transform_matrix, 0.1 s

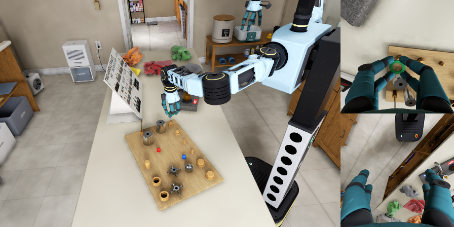R 363 -192 369, 0 0 -100, 0 100 0, 112, tips 19 -66 131, 19 66 131, -19 66 131, -19 -66 131. L 393 444 84, 0 0 -100, -97 23 0, 9, tips 19 12 131, 19 -14 130, -19 -13 130, -19 15 131. Base. Camera -259 1073 767, 58 -55 -61, -71 -70 -4
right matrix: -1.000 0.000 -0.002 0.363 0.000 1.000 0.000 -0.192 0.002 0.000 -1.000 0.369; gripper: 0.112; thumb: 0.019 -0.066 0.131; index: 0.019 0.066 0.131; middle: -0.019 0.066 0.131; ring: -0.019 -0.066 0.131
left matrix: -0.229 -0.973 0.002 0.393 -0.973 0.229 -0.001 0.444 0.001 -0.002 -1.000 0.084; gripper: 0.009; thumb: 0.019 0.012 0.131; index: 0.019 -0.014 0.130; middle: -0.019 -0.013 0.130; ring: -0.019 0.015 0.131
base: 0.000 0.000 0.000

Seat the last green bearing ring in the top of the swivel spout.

right matrix: -1.000 0.000 -0.002 0.363 0.000 1.000 0.001 -0.192 0.002 0.001 -1.000 0.369
left matrix: -0.254 -0.967 0.001 0.414 -0.967 0.254 -0.002 0.394 0.002 -0.001 -1.000 0.121; gripper: 0.000; thumb: 0.018 0.008 0.129; index: 0.019 -0.008 0.128; middle: -0.019 -0.007 0.128; ring: -0.019 0.009 0.129
